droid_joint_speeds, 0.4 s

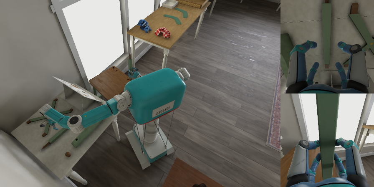R joints 31 21 -56 91 123 43 47, 561 -48 104, 96 30 0, 21 -67 -71, 41, tips 0 -27 122, 28 0 122, 0 28 123, -27 0 122. L joints -23 86 18 67 -90 83 39, 241 766 134, 1 0 -100, 35 94 1, 73, tips 0 44 124, 43 0 123, 0 -43 123, -43 0 123. Torso joints 394. Base. Camera -602 461 1302, 55 -30 -78, -47 -88 1

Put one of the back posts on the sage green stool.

[-0.05, -0.05, 0.01, -0.20, -0.25, -0.06, 0.22, 0.79, 0.000, 0.000, 0.000, 0.000, 0.000, 0.000, 0.000, 0.000, 0.000, 0.000, 0.000, 0.000, 0.00, 0.00, 0.00, 0.00, 0.00, 0.00, 0.00, 0.42, 0.000, 0.000, 0.000, 0.000, 0.000, 0.000, 0.000, 0.000, 0.000, 0.000, 0.000, 0.000, 0.000, 0.000, 0.000, 0.000]
